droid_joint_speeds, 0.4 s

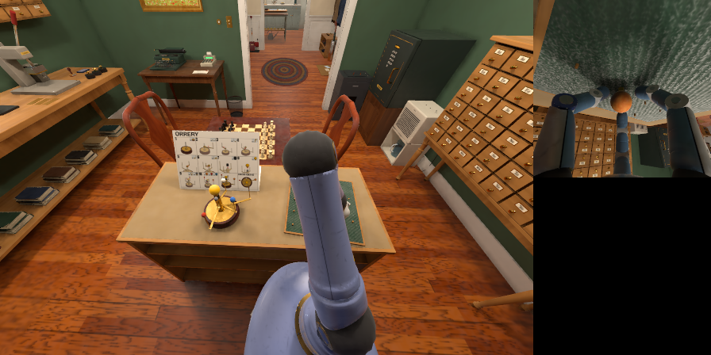R joints -31 37 -44 135 -38 -6 27, 453 -145 37, 31 -38 -87, 95 20 25, 43, tips 0 -29 146, 26 15 146, -26 15 147. Torso joints 516. Base. Camera 19 156 740, 68 4 -74, 6 -100 0

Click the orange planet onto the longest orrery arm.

[0.00, 0.00, 0.00, 0.00, 0.00, 0.00, 0.00, 0.80, 0.000, 0.013, 0.000, -0.011, -0.006, 0.000, 0.015, -0.007, 0.000, 0.000, 0.000, 0.000, 0.000]
